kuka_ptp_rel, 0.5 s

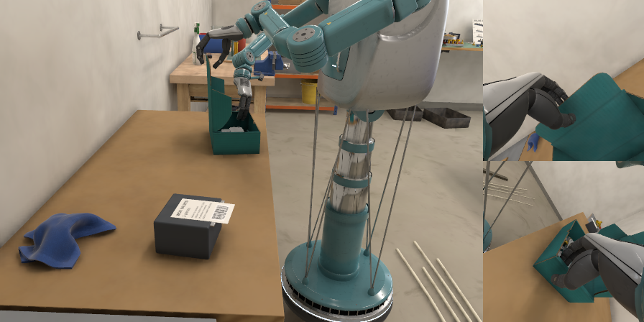R joints 50 46 -80 95 88 -36 -61, 413 -125 911, 21 8 -97, -2 100 8, 30, tips 15 25 124, 21 69 125, 4 72 125. L joints 62 11 -71 101 4 -91 71, 535 -9 1125, 37 1 -93, -93 0 -37, 30, tips 15 -25 124, 21 -70 125, 4 -70 125. Torso joints 446. Base. Camera 614 1260 1331, -14 -91 -40, -99 14 2

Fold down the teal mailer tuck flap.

R: PTP_REL {A1 -0.14, A2 -0.11, A3 0.06, A4 -0.28, A5 0.14, A6 0.03, A7 -0.31}
R: GRIP(22.1)
R: SET_thumb({thumb_x 0.2, thumb_y 1.5, thumb_z 1.3})
R: SET_index({index_x 0.2, index_y -1.7, index_z 1.6})
R: SET_middle({middle_x -0.2, middle_y -5.8, middle_z 0.8})
L: PTP_REL {A1 -0.11, A2 -0.06, A3 -0.06, A4 -0.26, A5 -0.13, A6 0.24, A7 0.04}
L: GRIP(19.9)
L: SET_thumb({thumb_x -0.8, thumb_y -3.8, thumb_z 1.3})
L: SET_index({index_x 0.0, index_y 6.2, index_z 0.8})
L: SET_middle({middle_x 0.0, middle_y 7.0, middle_z 0.2})
